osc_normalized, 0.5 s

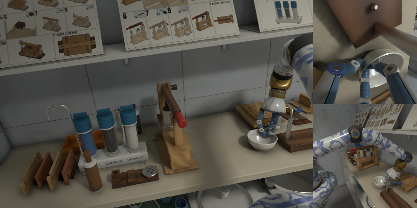R 550 -186 40, -21 33 -92, -50 78 39, 0, tips 0 -10 146, 6 4 146, -5 3 145. Camera -132 354 585, 89 -14 -43, -20 -97 -11

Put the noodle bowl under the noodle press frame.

[0.181, 0.169, 0.230, -0.019, 0.027, -0.156, 0.72, 0.000, 0.000, 0.000, 0.000, 0.000, 0.000, 0.000, 0.000, 0.000]
